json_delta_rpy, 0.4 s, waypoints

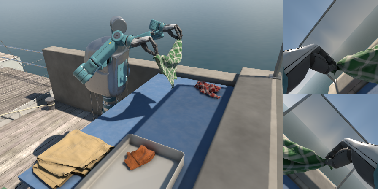R 540 -425 456, 69 -10 -72, 72 -2 70, 0, tips 15 38 124, 22 51 126, 3 48 124. L 604 -12 458, 68 -10 -72, -69 24 -68, 0, tips 15 -37 124, 21 -49 125, 7 -49 125. Base. Camera 801 -1449 752, -29 84 -46, 95 31 -3

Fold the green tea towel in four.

{"right": {"position": {"x": 0.0, "y": 0.1, "z": 0.0}, "thumb": {"thumb_x": 5.3, "thumb_y": 36.4, "thumb_z": -18.9}, "index": {"index_x": -3.9, "index_y": -26.6, "index_z": -14.2}, "middle": {"middle_x": 2.6, "middle_y": -10.0, "middle_z": -6.0}}, "left": {"position": {"x": -0.1, "y": 0.1, "z": -0.1}, "thumb": {"thumb_x": 4.6, "thumb_y": -37.3, "thumb_z": -19.0}, "index": {"index_x": -3.2, "index_y": 25.0, "index_z": -14.0}, "middle": {"middle_x": -1.0, "middle_y": 11.4, "middle_z": -6.8}}, "base": {"forward": -85.6, "left": -14.8, "turn_left": -3.7}}
